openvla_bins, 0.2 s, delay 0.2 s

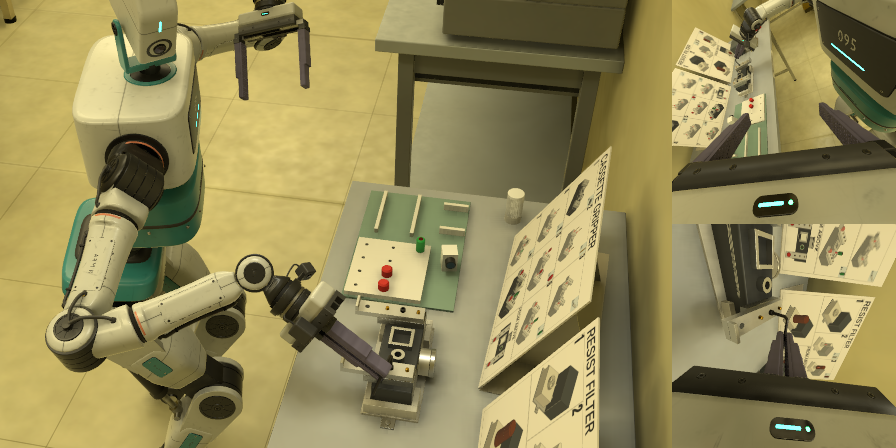R 73 238 1496, 79 61 1, 44 -56 -70, 4. L -127 -279 1878, 6 98 -18, -92 12 37, 128. Base. Camera 1269, -2 -76 -65

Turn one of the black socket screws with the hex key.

124 126 130 129 149 147 0 128 128 128 128 128 128 255 128 128 128
